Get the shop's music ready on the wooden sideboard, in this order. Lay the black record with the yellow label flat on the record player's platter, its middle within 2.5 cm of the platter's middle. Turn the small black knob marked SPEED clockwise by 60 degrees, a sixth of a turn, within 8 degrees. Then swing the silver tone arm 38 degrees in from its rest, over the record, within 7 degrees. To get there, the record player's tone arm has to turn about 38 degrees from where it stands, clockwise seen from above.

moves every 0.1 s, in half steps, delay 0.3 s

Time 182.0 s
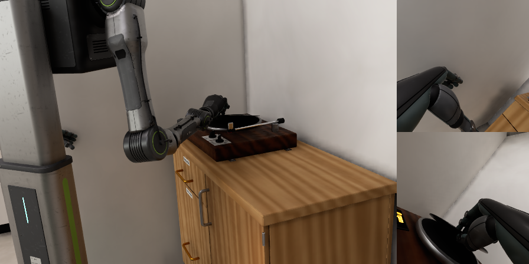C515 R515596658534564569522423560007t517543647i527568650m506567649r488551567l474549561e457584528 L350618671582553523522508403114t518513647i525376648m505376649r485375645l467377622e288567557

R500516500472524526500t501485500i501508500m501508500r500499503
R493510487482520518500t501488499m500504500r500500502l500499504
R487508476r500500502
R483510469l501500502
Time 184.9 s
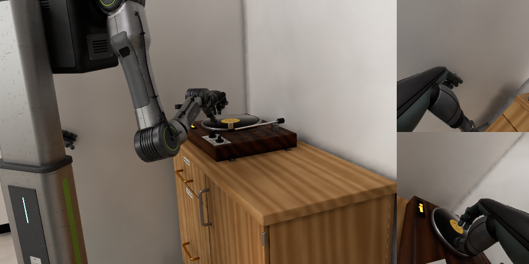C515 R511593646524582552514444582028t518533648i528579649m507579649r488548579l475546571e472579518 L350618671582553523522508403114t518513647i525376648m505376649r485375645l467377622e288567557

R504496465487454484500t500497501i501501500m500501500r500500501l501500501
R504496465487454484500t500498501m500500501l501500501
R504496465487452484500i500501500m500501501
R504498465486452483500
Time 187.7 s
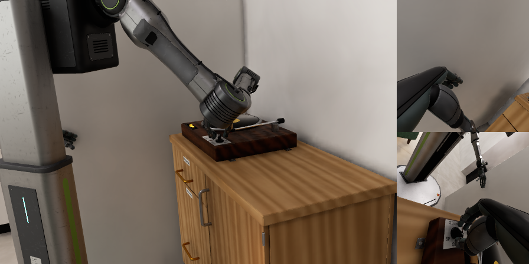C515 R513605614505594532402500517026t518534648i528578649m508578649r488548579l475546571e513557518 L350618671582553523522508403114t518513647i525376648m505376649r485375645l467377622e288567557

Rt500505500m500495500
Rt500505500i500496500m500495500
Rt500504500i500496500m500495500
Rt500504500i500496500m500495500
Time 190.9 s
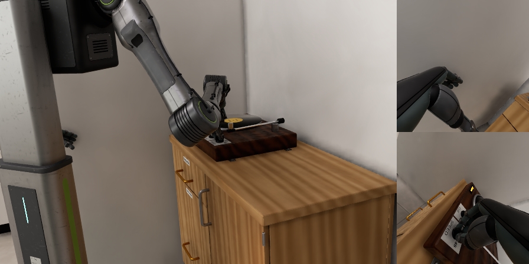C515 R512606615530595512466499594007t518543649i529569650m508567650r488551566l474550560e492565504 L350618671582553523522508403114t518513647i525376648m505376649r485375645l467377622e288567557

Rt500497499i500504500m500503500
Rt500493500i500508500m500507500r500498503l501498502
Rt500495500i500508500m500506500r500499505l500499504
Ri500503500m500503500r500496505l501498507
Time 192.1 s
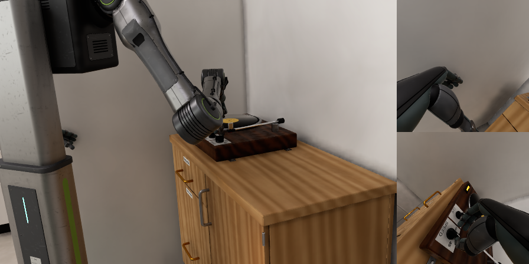C515 R514597616531595511467500594026t518534648i529577649m508577649r488548577l474547569e502559506 L350618671582553523522508403114t518513647i525376648m505376649r485375645l467377622e288567557

Rl500499501
hold
hold
hold
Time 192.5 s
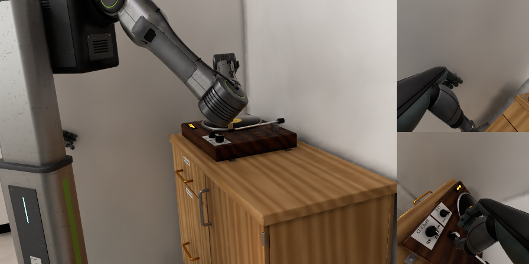C515 R523588623528596510466500594026t518534648i529578649m508578649r488548578l475547570e516552512 L350618672582553523522508403114t518513647i525376648m505376649r485375645l467377622e288567557

R499498499
hold
hold
hold
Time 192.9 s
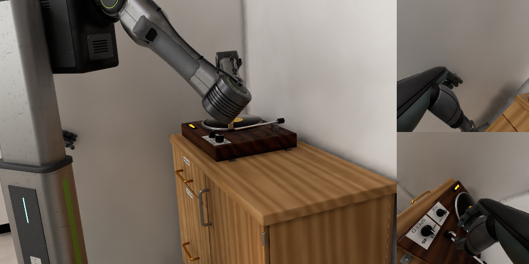C515 R524588623528596510466500594026t518534648i529578649m508578649r488548578l474546571e516552512 L350618671582553523522508403114t518513647i525376648m505376649r485375645l467377622e288567557

R496516499500498500500t500502500i500498500m500498500
R496532499t500503499i499498499m500498499
R496544499t500501500i500498500m500499500
R497540500t500502500i500499500m500499500
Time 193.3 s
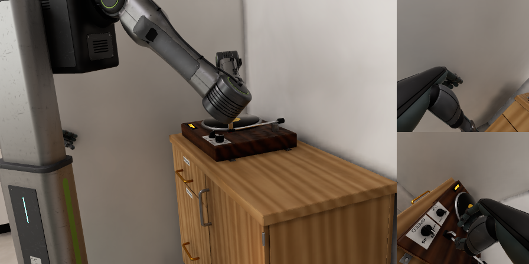C515 R524588623528596510466500594026t518534648i529577649m508578649r488548578l474546571e516552512 L350618671582553523522508403114t518513647i525376648m505376649r485375645l467377622e288567557

R497528500t500505499i500497499m500497499r500500498l501501498
Rt500500501i500501500m500499500r500499500l501500500
R499504499t500498501i500501501m500501501
Rt500499501i500501501m500500501r500500501l500500501
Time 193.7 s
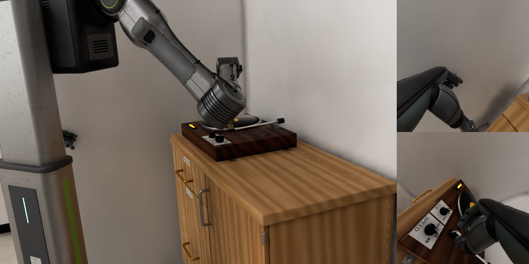C515 R524595623527596510465500594019t518538647i528574649m508575649r488548578l475546570e511557513 L350618671582553523522508403114t518513647i525376648m505376649r485375645l467377622e288567557

Rt500504500i500495500m500496500
Rt500506500i500494500m500494500
Rt500506500i500494500m500495500
Rt500505500i500495500m500495500
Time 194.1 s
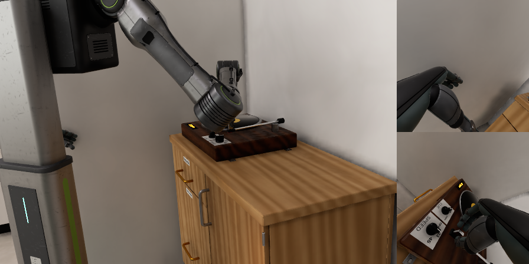C515 R524596623528596510465500594020t518537648i528575650m508575649r488548578l475546571e510557512 L350618671582553523522508403114t518513647i525376648m505376649r485375645l467377622e288567557

Rt500504499i499497499m500498499
R496498504500502500500t500501500i500498500m500499500
R492498525501514501500t500503499i500497499m500498499
R485496550504528501500t500507498i499496499m499496499r500500498l500500498
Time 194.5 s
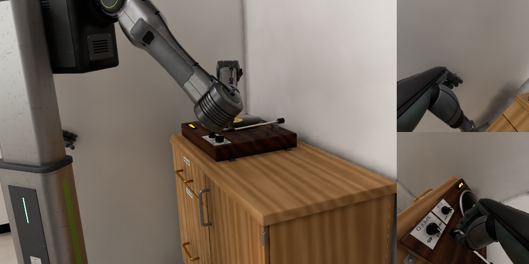C515 R524596623528596510465500594006t518544648i528568650m508568649r488548578l475547571e510557512 L350618671582553523522508403114t518513647i525376648m505376649r485375645l467377622e288567557

R482498569506540500500t501512496i499495498m499495498r500500496l501500497
R483498579506546500500t500510496
R488496581506548500500t500509497r500500496l501501497
R493496581507548501500i499495498l501501497
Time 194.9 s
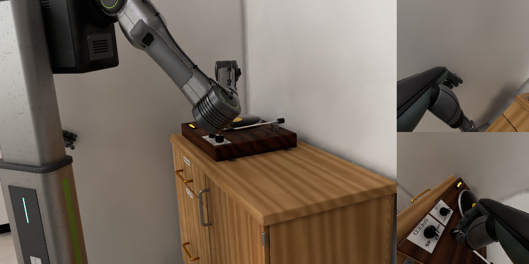C515 R523596627527596509473499596004t518544648i528567649m507567649r488548577l475547570e505564519 L350618671582553523522508403114t518513647i525376648m505376649r485375645l467377622e288567557

R499496581508546500500t500510497i499494498r500500497l500500497
R503496582508546500500r500501497l500500497
R507496581507546499500m500495498r500501497
R510496575507544499500t500508498i499496499m500496499r500500498
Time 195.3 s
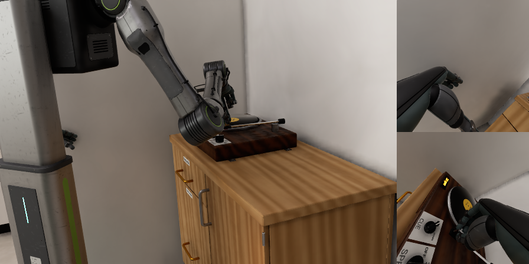C515 R521596640528596505500495600004t518545648i528566649m507567649r489548573l475547566e493576537 L350618672582553523522508403114t518513647i525376648m505376649r485375645l467377622e288567557

R507496555504532499500t500503499i500499499m500499499r500499501l500500501
Rt500499500i500501500m500501500
hold
Rt501500500i500501500m500501500r500500501
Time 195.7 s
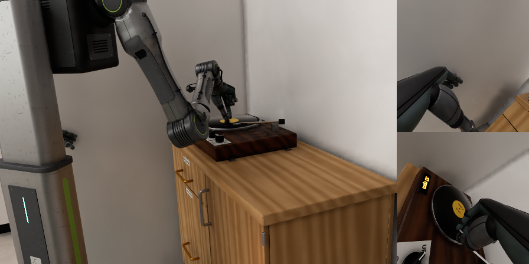C515 R523596654529596501527491596004t518545648i529567649m507567649r489548570l475547563e484581554 L350618672582553523522508403114t518513647i525376648m505376649r485375645l467377622e288567557

Rt501499500i500501500m500501500
Rt500497500i500503500m500503500
Ri500504500m500503500
Rt500497500m500503500r500500502l500500502
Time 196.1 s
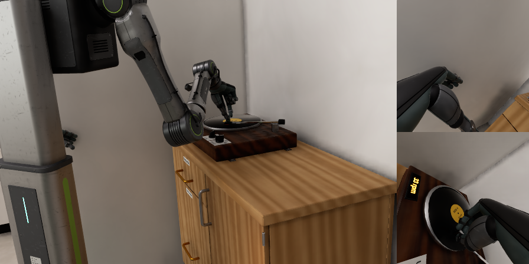C515 R523595655529596500529491595007t518543648i529568649m507568649r489548572l475547564e482581556 L350618671582553523522508403114t518513647i525376648m505376649r485375645l467377622e288567557

Rr499501504l500500503
Rt500499500r499501504l500500503
Ri499500500r500500502
Rr500500503l500500502
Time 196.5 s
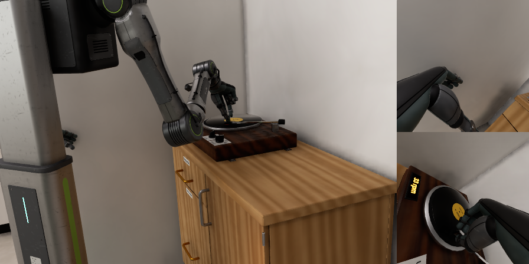C515 R523595655529596500529491595014t518540648i529572649m507572649r489548573l474547566e482581556 L350618672582553523522508403114t518513647i525376648m505376649r485375645l467377622e288567557

Rl500500502
Rr500500502
hold
Rl501499501
